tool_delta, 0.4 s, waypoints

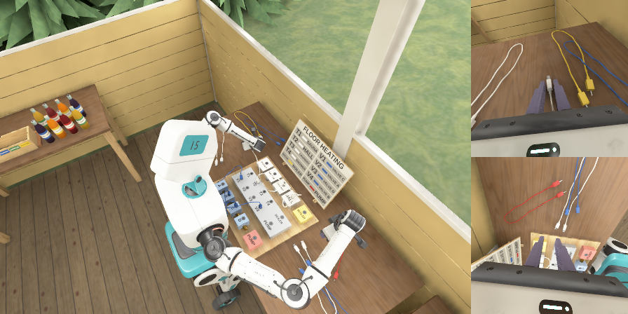R 291 1141 428, -12 97 22, -88 0 -47, 30. L -46 1364 1147, -31 64 70, 92 0 40, 22. Base. Camera 1383, -7 80 60, 100 8 0

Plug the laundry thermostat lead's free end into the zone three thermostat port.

R500500500 L496499500
